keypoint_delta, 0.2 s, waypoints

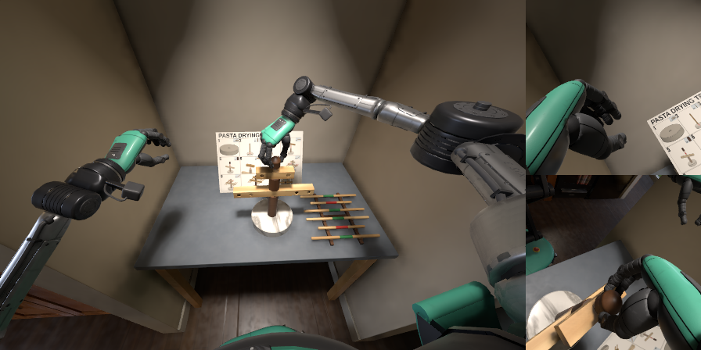R 42 345 453, 1 100 1, -86 1 -51, 28, tips 16 23 124, 24 66 126, 6 66 125, -10 43 56, -22 42 51. L -265 270 400, 20 63 75, -3 77 -63, 20, tips 15 -30 125, 21 -64 125, 4 -64 125, -12 -65 122, -28 -67 109. Base. Head -15 40. Camera 671, 0 67 74, 100 -1 0

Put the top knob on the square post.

R501505502486501489510500504t500512497i499493498m500496499r500500500l500500500 L500501500501503497501497502t500501500i500499500m500500500l500500500 B500500500
